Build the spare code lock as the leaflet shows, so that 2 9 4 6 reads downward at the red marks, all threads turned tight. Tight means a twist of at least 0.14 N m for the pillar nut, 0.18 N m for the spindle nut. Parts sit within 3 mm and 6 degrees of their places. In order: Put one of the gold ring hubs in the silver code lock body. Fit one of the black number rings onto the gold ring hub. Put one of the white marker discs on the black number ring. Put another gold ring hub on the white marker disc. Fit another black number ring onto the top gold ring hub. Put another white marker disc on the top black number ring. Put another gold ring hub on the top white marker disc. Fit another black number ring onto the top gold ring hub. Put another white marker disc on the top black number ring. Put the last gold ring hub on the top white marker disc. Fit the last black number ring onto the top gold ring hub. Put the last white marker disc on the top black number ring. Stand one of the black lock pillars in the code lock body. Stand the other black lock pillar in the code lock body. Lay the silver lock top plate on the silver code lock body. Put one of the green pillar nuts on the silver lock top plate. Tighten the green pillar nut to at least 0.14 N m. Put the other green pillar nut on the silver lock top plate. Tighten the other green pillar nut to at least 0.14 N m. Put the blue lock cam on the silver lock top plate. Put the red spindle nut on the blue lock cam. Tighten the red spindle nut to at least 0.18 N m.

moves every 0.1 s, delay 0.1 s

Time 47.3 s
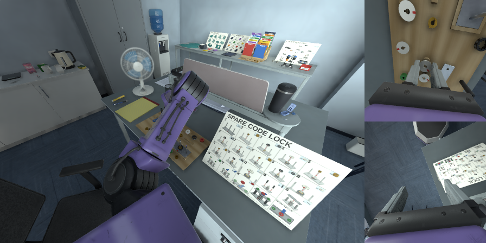C542 R609544252500600500444500583094e583519177 L483646403500600500428500431030e508545336 E556542

L511459469499475500500
L515470460499473500500
L518481452499473500500
L519487448499472500500e524485452
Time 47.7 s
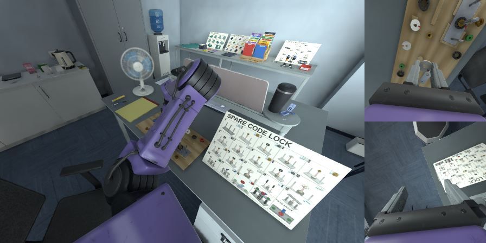C542 R609544252500600500444500583094e583519177 L486629394500600501449501414030e512534324 E556542

L520493446499472500500
L520496447499473500500
L518499452499476500500e508488457
L514500459499479500500e498484465
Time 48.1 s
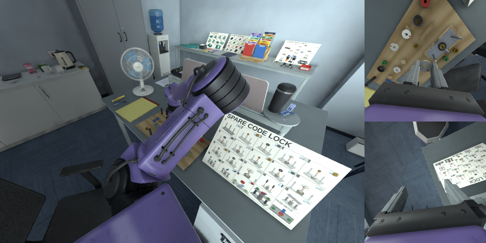C542 R609544252500600500444500583094e583519178 L493625375500600501481501402030e520530306 E556542

L510500469499484500500e491483475
L507500477499489500500e490486482
L504500487499494500500e493491490
hold
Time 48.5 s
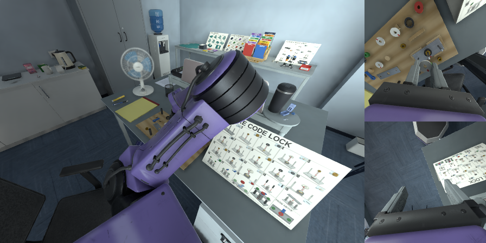C542 R609544252500600500444500583094e583519178 L498625362500600501503501400030e519524296 E556542

L501500499500499500500
hold
hold
hold
hold
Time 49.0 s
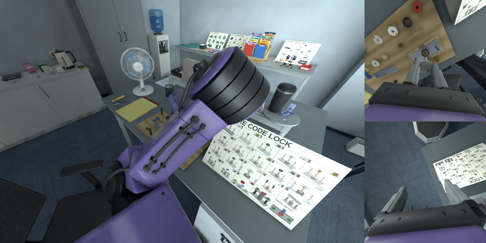C542 R609544252500600500444500583094e583519177 L498625361500600500505500400030e518523294 E556542

hold
L500509500e496498508
L499518500500501500500e492497515
L499525499
L500525500
